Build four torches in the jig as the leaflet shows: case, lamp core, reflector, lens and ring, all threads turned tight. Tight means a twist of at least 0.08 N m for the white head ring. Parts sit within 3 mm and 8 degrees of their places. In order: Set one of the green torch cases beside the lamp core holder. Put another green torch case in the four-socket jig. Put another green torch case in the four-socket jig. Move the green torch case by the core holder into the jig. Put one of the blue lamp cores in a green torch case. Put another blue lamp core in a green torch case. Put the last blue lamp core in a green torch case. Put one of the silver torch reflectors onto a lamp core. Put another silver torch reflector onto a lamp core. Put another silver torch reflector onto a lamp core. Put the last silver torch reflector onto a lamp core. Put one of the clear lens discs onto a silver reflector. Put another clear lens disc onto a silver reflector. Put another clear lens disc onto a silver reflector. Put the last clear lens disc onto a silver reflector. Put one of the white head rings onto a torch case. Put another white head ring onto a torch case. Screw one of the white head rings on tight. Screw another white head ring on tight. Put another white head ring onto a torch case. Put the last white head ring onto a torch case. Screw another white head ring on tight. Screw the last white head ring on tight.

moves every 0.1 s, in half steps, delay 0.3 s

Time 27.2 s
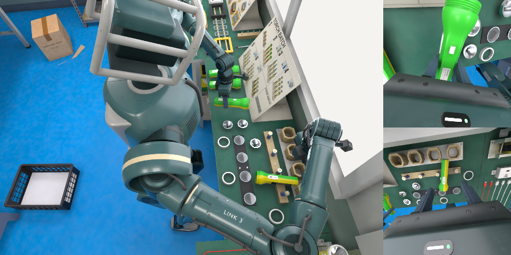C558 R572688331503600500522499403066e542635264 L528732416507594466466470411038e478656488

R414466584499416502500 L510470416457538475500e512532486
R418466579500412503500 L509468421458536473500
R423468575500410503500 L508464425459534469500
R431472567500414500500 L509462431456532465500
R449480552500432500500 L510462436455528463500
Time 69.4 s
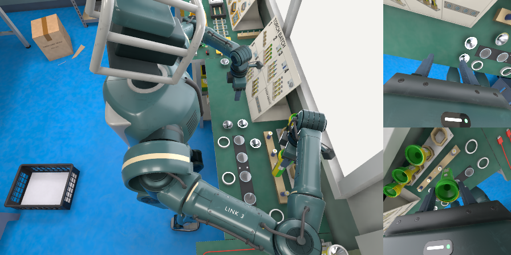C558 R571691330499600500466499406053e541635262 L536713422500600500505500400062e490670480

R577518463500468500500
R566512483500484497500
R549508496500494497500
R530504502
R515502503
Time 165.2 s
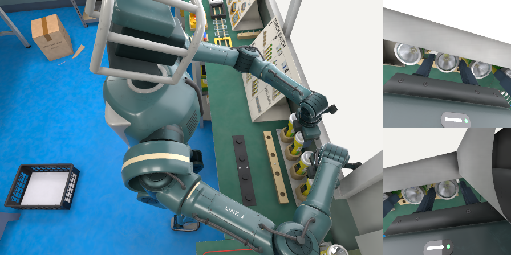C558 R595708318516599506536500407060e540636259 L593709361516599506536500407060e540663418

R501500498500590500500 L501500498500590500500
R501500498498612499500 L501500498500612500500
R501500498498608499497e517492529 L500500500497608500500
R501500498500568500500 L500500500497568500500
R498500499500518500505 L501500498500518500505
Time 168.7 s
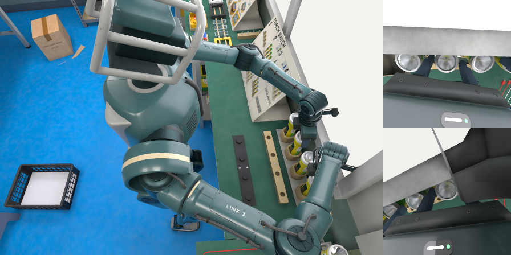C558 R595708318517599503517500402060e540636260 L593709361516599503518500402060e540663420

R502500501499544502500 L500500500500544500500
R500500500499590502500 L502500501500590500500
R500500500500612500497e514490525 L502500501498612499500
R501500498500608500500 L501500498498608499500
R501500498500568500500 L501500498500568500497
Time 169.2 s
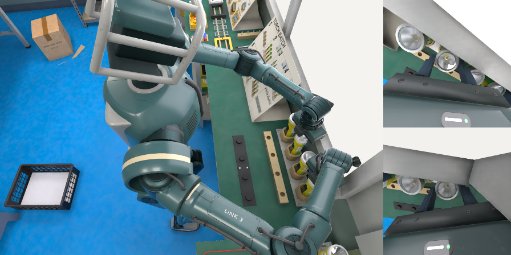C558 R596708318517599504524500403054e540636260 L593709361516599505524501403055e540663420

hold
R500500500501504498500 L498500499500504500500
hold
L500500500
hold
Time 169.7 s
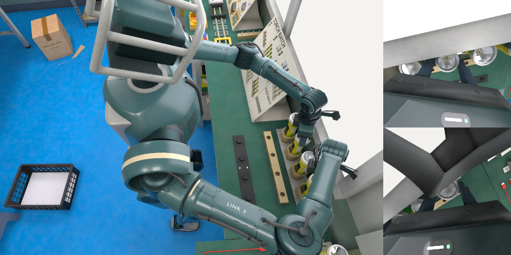C558 R595708318516599494463500407054e542635264 L593709361516599494463500407055e540662425

R500500500500492500506 L500500500499492502505
R500500500500452500500 L500500500500452500500
R500500500500410500500 L500502500502408501500e503500475
R499500502500390500500 L500500500502390501500
R499500502500394500500 L499498502501394498500
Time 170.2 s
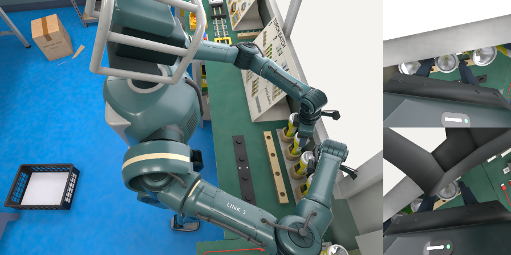C558 R596708318517598498486500401060e542635263 L593709361517599498486500401060e540662424

R500500503500432500500 L499502502501432498500
R502500501500482500492 L502502501500482500493
R500500500500542500500 L503500500500544500500
R500500500500590500500 L503498500498590499500
R500500500500612500500e514492525 L501498498498612499500
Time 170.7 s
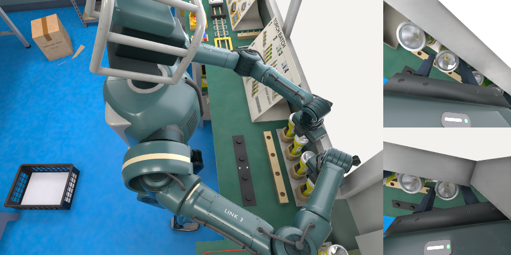C558 R596708318516598508544500410054e540636259 L593709361515599508544501410060e540663417

R501500498500608500500 L501498498499608502500
R500500497500568500500 L501500498500568500497
R498500499500516500506 L500500500500516500505
R500500500500456500500 L499500502500456500500
R500500500500410500500 L499500502500410500500e502502480
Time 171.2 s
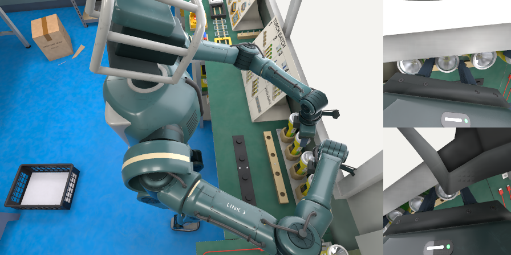C558 R596708318516598494464500407054e542635264 L593709361516599494464500407054e540661424

R499500502502390501500 L498502499500390500500
R500500503502394501500 L500500500503394500500
R502502501500432500500 L499502502502432501500
R500502500500482500492 L500500500500482500493
R500500500500542500500 L502500501498542499500
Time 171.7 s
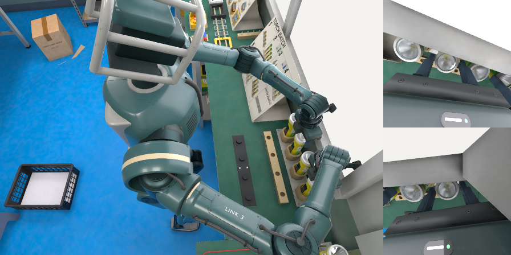C558 R595708318516599506536500407060e540636259 L593709361516599506536500407060e540663418

R500498500498590499500e510490517 L500500500498590499500
R500500500498612499500 L500500500500612500500
R500500497500608500500 L501498498500608500497
R500500497500568500500 L501498498500568500500e501488520
R500500500500518500505 L501500498500518500506
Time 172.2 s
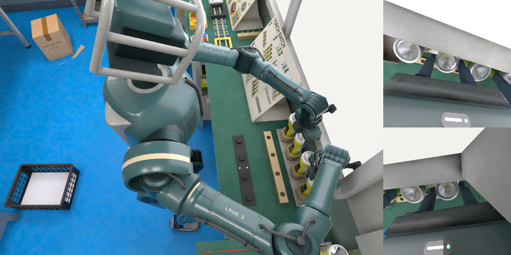C558 R595708318517598499493500400054e541636262 L593709361517599499493500400054e540662422

R500500500500456500500 L500500500500456500500
R500500500500410500500 L499500502500410500500
R499500502500388500500 L499500502500388500500
R499500502500392500500 L499500502502392501500
R500500500500432500500 L500500500503432500500
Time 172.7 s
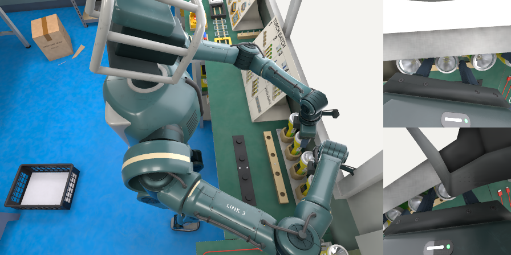C558 R596708318517598499496500400059e541636262 L593709361517599499496500400060e540662422

R500500500500484500493 L500502500501484498492e503496495
R502500501500544500500e506490509 L500500500498544499500
R502500501500590500500 L500498500497590500500
R501498498500610500500 L501498498499612502500
R500498497500608500500 L501500498500608500500
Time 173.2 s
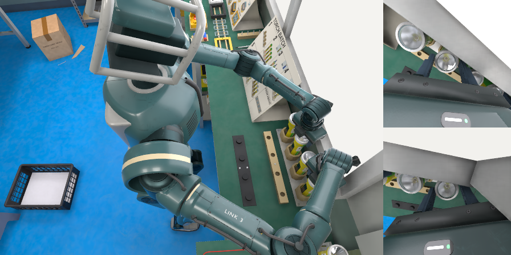C558 R595709318516599506533500406055e540636260 L593709361516599506533500406054e540663418

R501500498500568500497 L500500500500568500500
R500500500498518499505 L500500500500516500506
R500500500500456500500 L500500500500456500500
R500500500500410500500 L500500500500410500500e502504477
R499500502500390500500 L497500500503390500500
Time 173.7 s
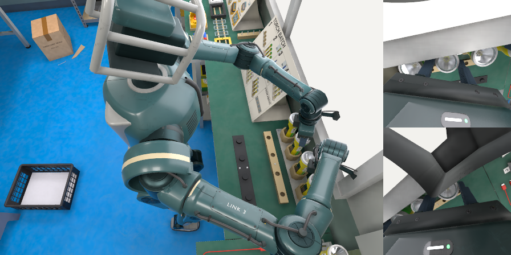C558 R596709318516598494465500406055e542636264 L593709361516599494465500406060e540661424

R499500502500392500500 L499500502503392500500
R499500502502432501500 L499502502500432500500
R500502500500484500492 L500500500500484500492
R500500500500544500500 L500500500500544500500
R500500500500590500500e510490517 L501500498498590499500e502490536
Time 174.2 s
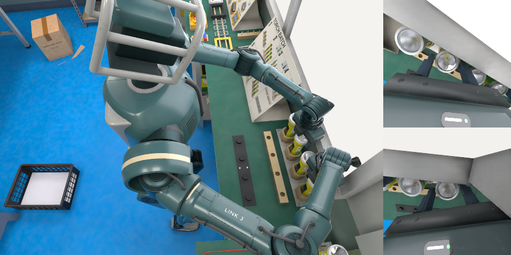C558 R595708318515599508544500410060e540637259 L593709361515599508544500410060e540663417

R501500498500610500500 L501500498498612499500
R501500498498606499500 L501500498497608500500
R501500498500568500500 L501500498499568502500
R500500500500526500500 L500500497500524500500
hold
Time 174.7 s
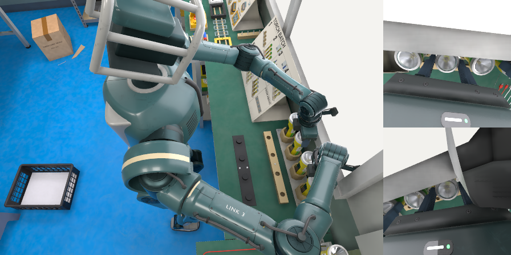C558 R596709318517598494468500405054e542635263 L593709361516599494467500406055e540661424

L500500500
L500500500
hold
R498500499500492500506 L500500500500492500505
R500500500500452500500 L500500500500452500500
R500500500500410500500 L500500500500410500500
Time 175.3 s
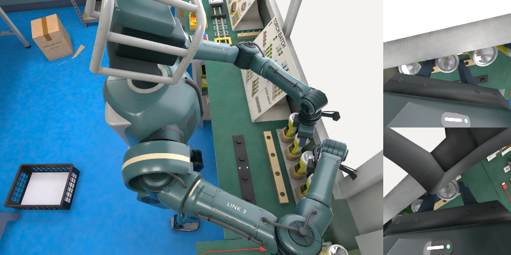C558 R596709318516598493463500407054e543636264 L593709361516599494463500407055e540661424

R499500502502390501500 L499500502500390500500e502506465
R500500500502394501500 L499502502500394500500
R500500500500432500500 L499500502501432498500
R500502500500482500492 L499500502500482500493
R500500500500542500500 L500500500500544500500
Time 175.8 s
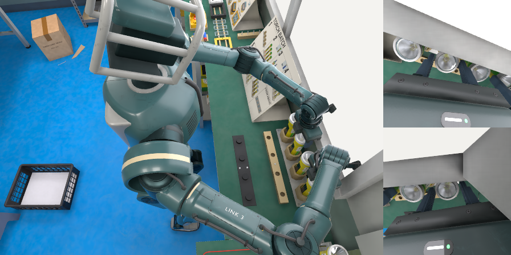C558 R595709318516599507542500409060e540636259 L593710361515599507542500409060e540663418

R501500498500590500500e512490518 L500500500500592500500
R501500498498612499500 L501500498500612500500
R501500498498608499500 L501500498497606500497e500488534
R500500497500568500500 L501500498497568500500
R501500498500518500506 L501500498500518500505
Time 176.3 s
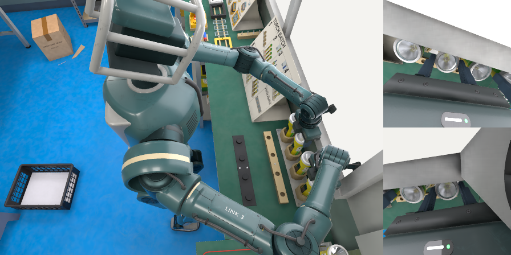C558 R595709318517598499493500400054e541635262 L593709361517599499492500400055e540662422

R500500500500456500500 L501500498500458500500
R499500502500410500500 L500500500500410500500
R499500502500388500500 L499502502502388501500
R500500500500392500500 L497502500503392500500e502504462
R500500500500432500500 L499500502501432498500
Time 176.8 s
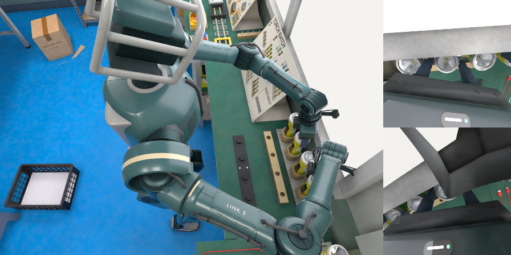C558 R595709318517598499496500400060e541635262 L593709361517599499496500400060e540662422

R500500500500484500492 L500498503500484500492
R500500500500544500500 L502500501500544500500
R500500500500590500500 L501500498500590500500
R500500500500612500500e514490525 L501500498497612500500
R501500498500608500500 L501500498497608500500
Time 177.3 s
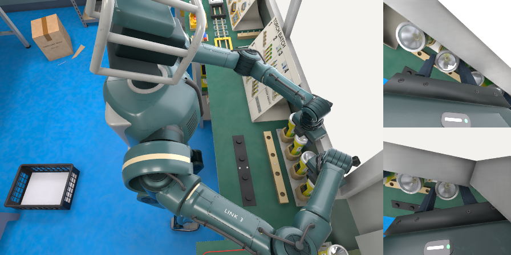C558 R595709318517598504524500403054e540636259 L593710361516599505524501403054e540663418

R501500498500568500500 L500500500500570500500
R501500498500518500510 L498502499500518500506
R500500500500458500505 L500502500500458500500
R500500500500410500500 L500500500502410501500e503502475
R499500502502390501500 L499500502503390500500
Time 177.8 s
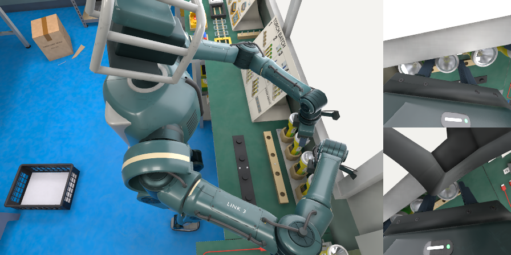C558 R596709318517598494469500405060e542635264 L593710361516599494469499405060e540661425

R499500502502394501500 L499500502503394500500
R500500500500432500500 L499500502500432500500
R500500500500484500489 L500500500500482500489
R500500500500546500500 L502500501500546500500
R500500500498586499500e510490517 L500500500500586500500
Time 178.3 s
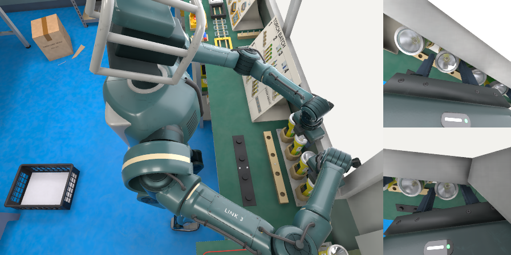C558 R595709318515599508545500411060e540636259 L593710361515599508544500410060e540663417

R500502500498566499500 L500500500498568499500
R501502498500528500500 L500500500500528500500
R501500498500508500492
R501500498
R501500498500502500504 L500500500500502500493
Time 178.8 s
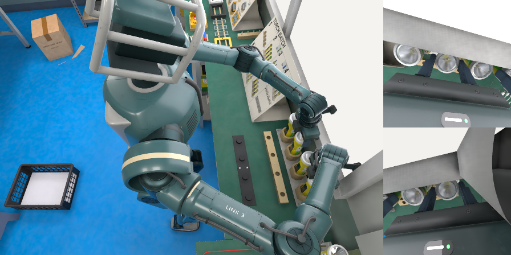C558 R595709318517598501504500400054e541635261 L593710361517599501504500400054e540662422

L500500500500502500504
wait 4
R501500498500544500500 L500500497500546500500
R501500498500580500500 L500500497500582500500
R500500500498562499500 L500500500500562500500
L500500500500522500504
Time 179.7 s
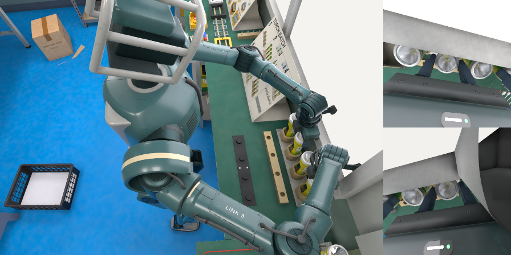C558 R595709318517598501501500400055e541635262 L593710361517599500501500400055e540662422

R498502499500494500500 L500500500500494500500e503492502
R500502500500480500500 L500500500500480500500e502498497
R500502500499482502500 L500500500500484500500
R500502500499492502510 L500500500500494500510
R500502500500498500506 L500500500500498500506
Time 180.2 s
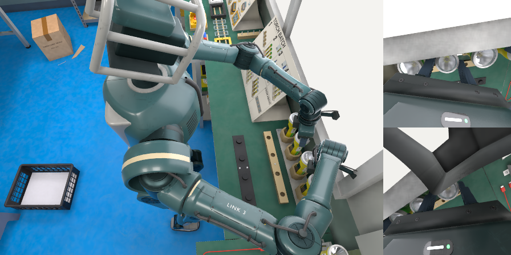C558 R596709318517598495472500404054e542636263 L593710361517599495472500404054e540661424

hold
hold
hold
hold
R497490500 L497490500
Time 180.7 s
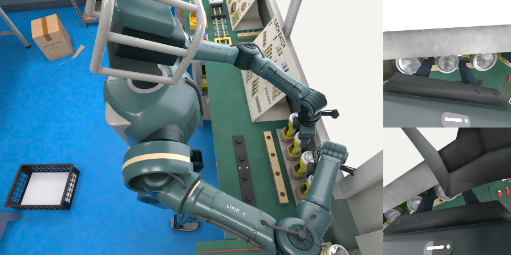C558 R596709318517598496477500403060e542636263 L593710361517599496477500403060e540662424

R493478500500498500500 L493480500
R476468500500494503500 L476468500499494504500
R454464499500490507500 L455464498500488507500
R429468497501482513500 L429466497500482510500
R409474495501478516500e475480463 L409474495500478514500e494508515
R400478493501476516500e473482462 L403478496501476516500e497496518
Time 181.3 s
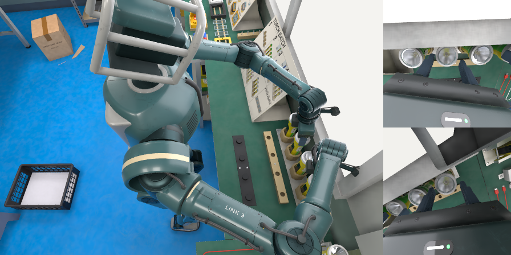C558 R590703318515599497481500402060e540633260 L588704361514599497482500402060e540660426

R404480494501476516500e474488467 L405482497503476517500e505476518
R425486496501480516500 L425486496502480514500e507468517
R450492499500486510500 L450490499500486510500e506472512
R474496499 L474496499e503484507
R491498499500498503500 L491500499500498503500
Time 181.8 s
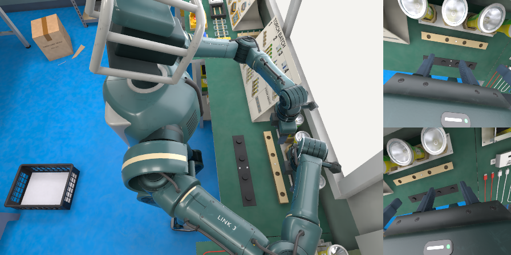C558 R566697317502600500502500400060e533629251 L564698360503600500502500400060e540657430

hold
hold
hold
hold
hold
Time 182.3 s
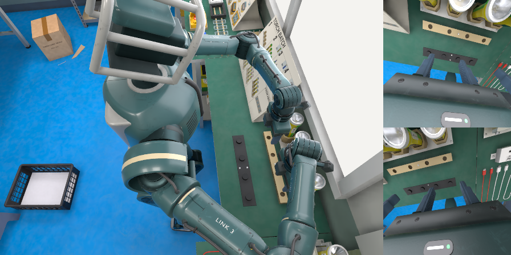C558 R563696316500600500505500400060e532629249 L561697360500600500505500400060e541655431

hold
hold
hold
hold
hold
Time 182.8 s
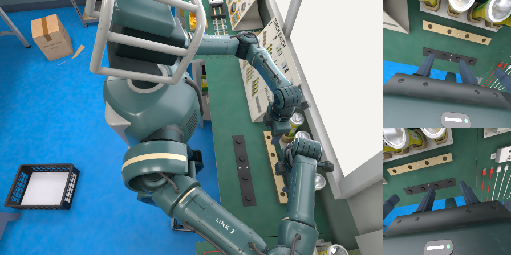C558 R563696317500600500505500400060e532629250 L561697360500600500505500400060e541655431

hold
hold
hold
hold
hold
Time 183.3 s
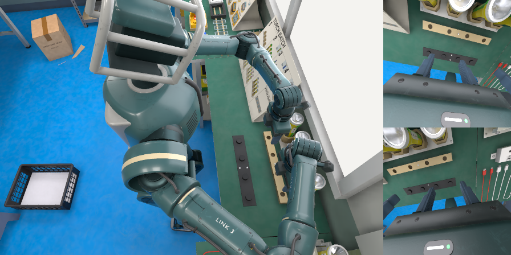C558 R563696317500600500505500400060e532629250 L561697360500600500505500400060e541655431

done
